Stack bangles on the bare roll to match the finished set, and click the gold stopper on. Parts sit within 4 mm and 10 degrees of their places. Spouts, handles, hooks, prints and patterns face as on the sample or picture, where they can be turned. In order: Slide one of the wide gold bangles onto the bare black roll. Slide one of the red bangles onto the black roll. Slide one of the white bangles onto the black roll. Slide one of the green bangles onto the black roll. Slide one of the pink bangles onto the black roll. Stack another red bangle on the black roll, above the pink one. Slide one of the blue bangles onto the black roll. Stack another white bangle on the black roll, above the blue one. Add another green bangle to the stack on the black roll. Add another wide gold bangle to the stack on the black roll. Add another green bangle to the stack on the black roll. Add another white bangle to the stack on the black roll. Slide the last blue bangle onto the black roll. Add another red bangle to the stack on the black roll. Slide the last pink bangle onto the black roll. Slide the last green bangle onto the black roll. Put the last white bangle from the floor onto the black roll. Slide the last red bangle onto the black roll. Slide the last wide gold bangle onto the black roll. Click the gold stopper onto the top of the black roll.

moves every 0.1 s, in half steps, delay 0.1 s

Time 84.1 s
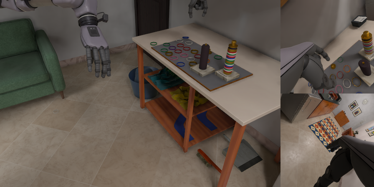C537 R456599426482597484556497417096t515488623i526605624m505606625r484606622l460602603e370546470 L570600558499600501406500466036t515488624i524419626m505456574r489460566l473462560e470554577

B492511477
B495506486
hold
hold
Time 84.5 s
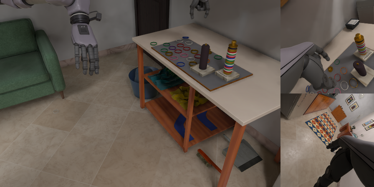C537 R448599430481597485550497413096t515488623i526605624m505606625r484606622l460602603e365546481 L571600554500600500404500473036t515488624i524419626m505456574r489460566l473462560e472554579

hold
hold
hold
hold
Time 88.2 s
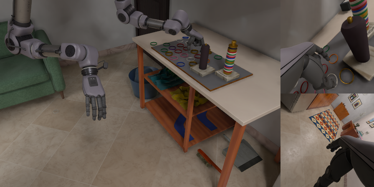C537 R448651430481597485550497413096t515488623i526605624m505606625r484606622l460602603e365598481 L573654562500600500404500473036t515488624i524419626m505456574r489460566l473462560e474604588

L521524599500498500500
L521526599
L520526593
L515530574
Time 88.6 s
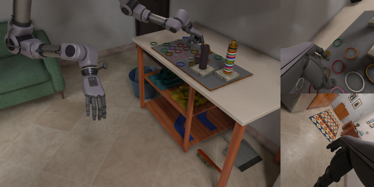C537 R448651430481597485550497413096t515488623i526605624m505606625r484606622l460602603e365598481 L578659583500600500404500473036t515488624i524419626m505456574r489460566l473462560e478598605

L510532548
L504522521
hold
hold
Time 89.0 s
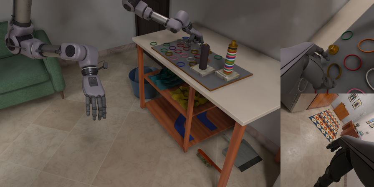C537 R448651430481597485550497413096t515488623i526605624m505606625r484606622l460602603e365598481 L580665595500600500404500473036t515488624i524419626m505456574r489460566l473462560e480595611

hold
L500516500
L498528500
L498528498
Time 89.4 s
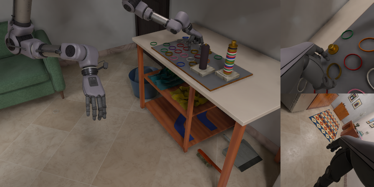C537 R448651430481597485550497413096t515488623i526605624m505606625r484606622l460602603e365598481 L580667595500600500404500473036t515488624i524419626m505456574r489460566l473462560e481595610

L498518498
L500510500500498498500
hold
hold
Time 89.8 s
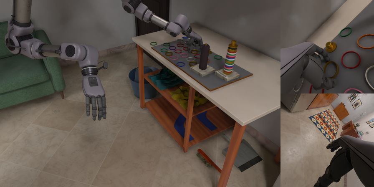C537 R448651430481597485550497413096t515488623i526605624m505606625r484606622l460602603e365598481 L580670595501600500404501472035t515488624i524419626m505456574r489460566l473462560e481596607

Lt500497500i500502500
Lt500494500i499505500
hold
Li499505500
Li500505500
Li500505500
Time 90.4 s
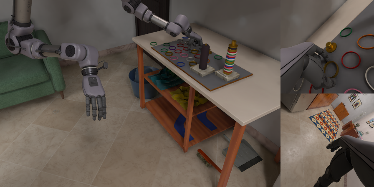C537 R448651430481597485550497413096t515488623i526605624m505606625r484606622l460602603e365598481 L580670595501600500404501472030t514485624i523423626m505456574r489460566l473462560e481596607

Lt501500500i500503500
Lt501496500i500505499m500500499r500500499l500500499
Lm500500497r500500497l500500497
Lt501495500i500505499
Lm500500497r500500497
Lm500500497r500500497l500499498
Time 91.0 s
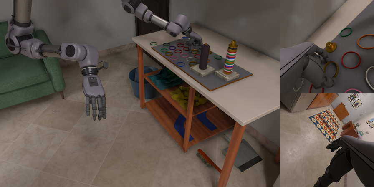C537 R448651430481597485550497413096t515488623i526605624m505606625r484606622l460602603e365598481 L580670595501600500404501472029t515485624i523425626m505456572r489460563l473462557e481596607

L498498500
L498480498
L499458492
L503438472
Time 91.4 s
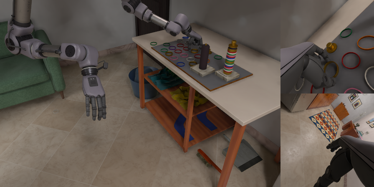C537 R448651429481597485550497413096t515488623i526605624m505606625r484606622l460602603e365598481 L580667594501600500404501472029t515485624i523425626m505456569r489460561l473461555e480596608

L503430448
L503424427
L501424423
L501422425
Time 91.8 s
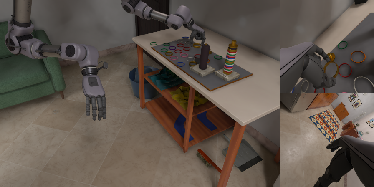C537 R448651430481597485550497413096t515488623i526605624m505606625r484606622l460602603e365598481 L580652583501600500404501472029t515485624i523425626m505456569r489460561l473461555e480596608

L501422425
L501424425
L501424423
L502432419
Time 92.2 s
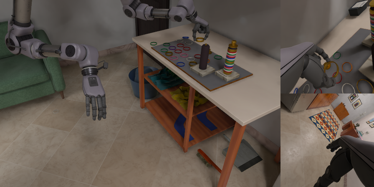C537 R448651430481597485550497413096t515488623i526605624m505606625r484606622l460602603e365598481 L580636567501600500404501472029t515485624i523425626m505456569r489460561l473461555e482600597

L503442413
L503460403
L502476399t500495500m500500499r500499500l500500499
L499494413
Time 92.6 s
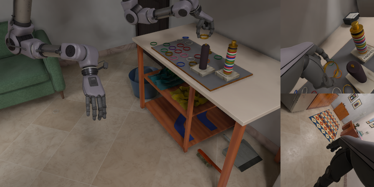C537 R448651430481597485550497413096t515488623i526605624m505606625r484606622l460602603e365598481 L581625548501600500404501472029t515485624i523425626m505456569r489460561l473461555e486603576

L500504431
L500516464
L502524488
L500520500
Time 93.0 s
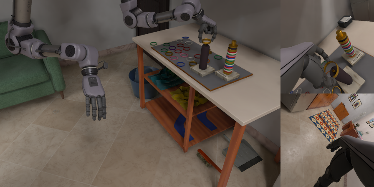C537 R448651429481597485550497413096t515488623i526605624m505606625r484606622l460602603e365598481 L581627536501600501404501472029t514485625i523425626m505456568r488459561l473461555e485602560

L500508502
hold
hold
L502510502494502499500t501494499i500505499
